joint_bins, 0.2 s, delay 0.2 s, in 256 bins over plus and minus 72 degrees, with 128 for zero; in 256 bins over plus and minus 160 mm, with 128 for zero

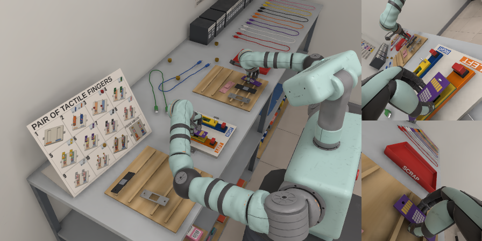R joints 42 85 -43 80 89 -110 146, 451 -632 875, 0 -2 -100, -21 -98 2, 31, tips 13 17 105, 17 61 106, 4 61 106. L joints 79 12 -50 67 103 -82 -8, 512 -135 909, 0 -1 -100, 1 100 -1, 29, tips 13 -19 104, 18 -61 105, 3 -61 105. Torso joints 215. Base. Camera 99 737 1847, 35 -64 -68, -87 -49 1

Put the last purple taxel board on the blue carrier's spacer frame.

128 128 128 128 128 128 128 47 128 132 127 128 125 127 128 126 127 128 128 128 127 128 128 127 45 128 128 128 128 128 128 128 128 128 128 128 128 128
